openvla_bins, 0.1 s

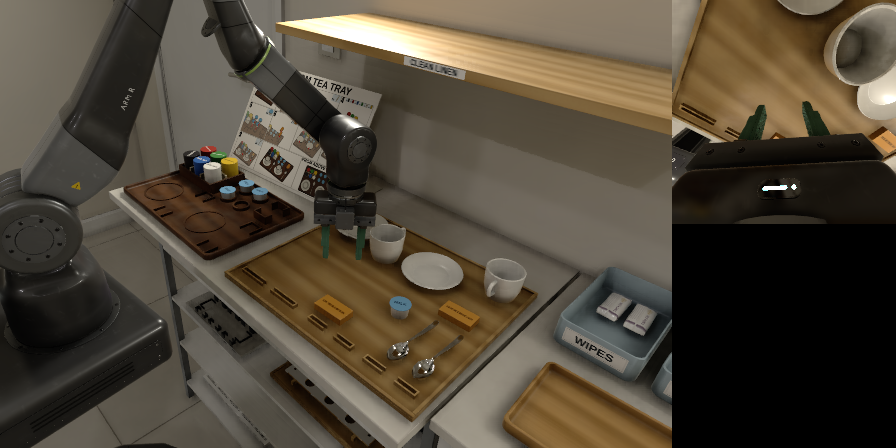R 12 53 938, -4 85 53, 100 5 1, 52. Base. Camera 1459, 4 -85 -52

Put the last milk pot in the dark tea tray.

142 136 116 128 128 128 120 128 128 128
